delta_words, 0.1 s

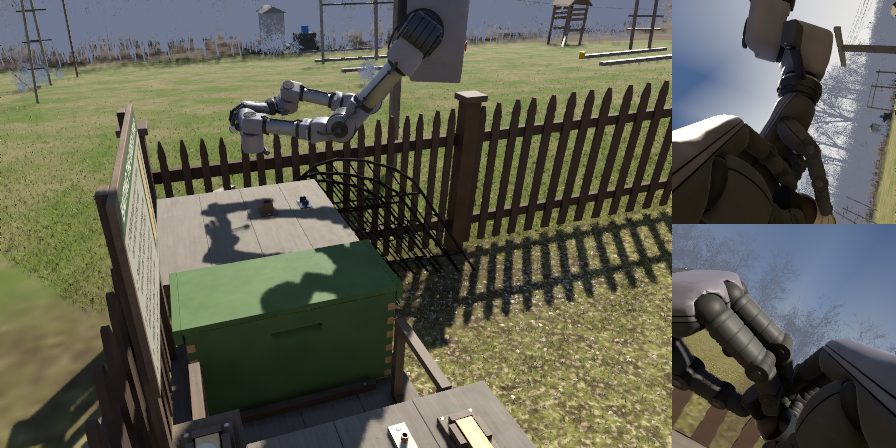R -376 541 1821, -62 72 -32, -70 -69 -18, 26, tips 15 25 124, 22 66 125, 5 67 125, -12 43 55, -28 40 51. L -353 530 1792, -60 37 71, -33 70 -63, 15, tips 15 -32 124, 22 -61 125, 5 -61 126, -11 -40 61, -27 -37 56. Base. Camera 783, 0 47 88, 100 1 0

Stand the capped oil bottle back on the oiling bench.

R left 1 down 1 tipaway 6 ccw 4 tipright 7 close 15t505537485i498481493m500482492r500500500l500500500 L down 1 tipnear 14 cw 9 tipleft 17 close 14t503467485i499516494m500518491r500500498l500500498
